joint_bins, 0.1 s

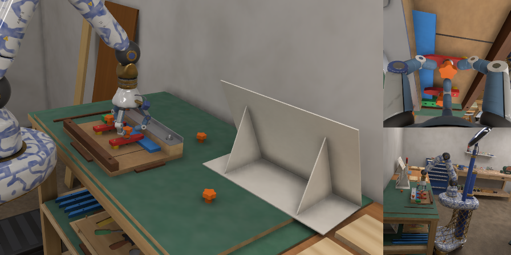R joints 5 19 -4 122 2 39 -167, 436 -52 78, 1 0 -100, -92 38 -1, 43, tips 0 -30 132, 26 14 133, -26 15 133. Torso joints 530. Base. Camera -132 -1052 593, 59 71 -39, 79 -61 8

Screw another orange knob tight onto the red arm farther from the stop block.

127 128 127 128 129 128 131 60 128 133 128 125 126 128 132 126 128 128 128 128 128
